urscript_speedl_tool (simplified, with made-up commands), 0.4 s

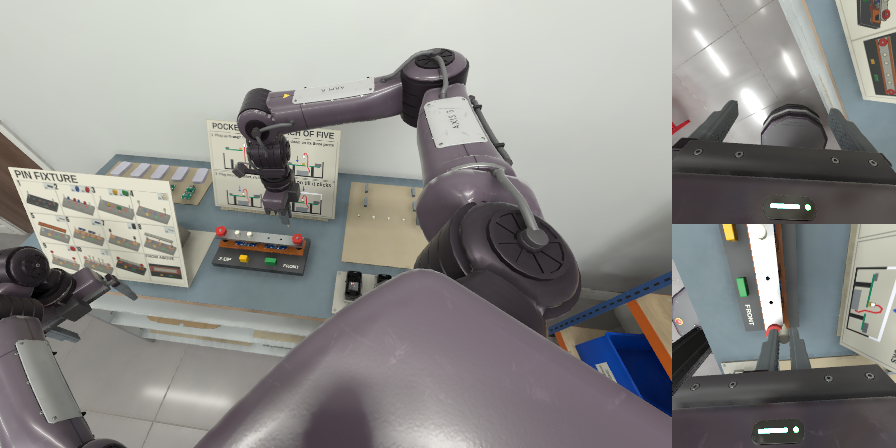R -130 524 433, 1 100 0, 13 0 99, 12. L -514 574 192, 0 100 0, 65 0 76, 110. Base. Head -49 52. Camera 680, 0 79 62, 100 0 0

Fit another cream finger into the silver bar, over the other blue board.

right: speedl(in_tool([0.134, -0.042, 0.044, 0.00, 0.00, 0.00]), a=5)
right: rq_move(255)
left: speedl(in_tool([0.000, -0.001, 0.000, 0.00, 0.00, 0.00]), a=5)
left: rq_move(0)
set_base([0.000, 0.000, 0.000])
set_head([0.00, 0.00])
